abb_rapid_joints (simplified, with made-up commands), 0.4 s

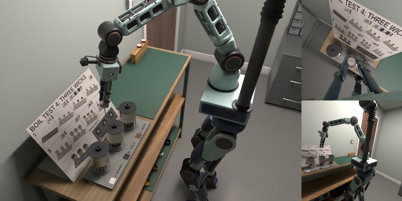R joints -30 27 22 84 -12 60 8, 437 415 290, 13 14 -98, 71 -70 -1, 30. Torso joints 416. Base. Camera -32 1083 1004, 28 -69 -67, -93 -38 0
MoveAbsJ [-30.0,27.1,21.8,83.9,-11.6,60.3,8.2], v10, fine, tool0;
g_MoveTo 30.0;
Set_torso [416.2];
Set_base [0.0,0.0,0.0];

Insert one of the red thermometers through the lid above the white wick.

MoveAbsJ [-42.5,37.6,21.0,66.7,-15.9,66.9,17.7], v300, fine, tool0;
g_MoveTo 24.3;
Set_base [0.0,0.1,0.0];
